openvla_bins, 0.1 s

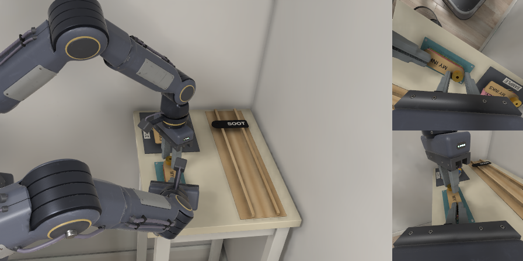R -52 128 1119, -1 -19 98, 99 10 3, 4. L -67 74 1184, -10 79 60, -58 -54 61, 34. Base. Camera 825, 10 -79 -61

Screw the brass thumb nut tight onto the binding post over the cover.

128 128 128 128 128 128 16 128 128 128 132 94 102 78 128 128 128
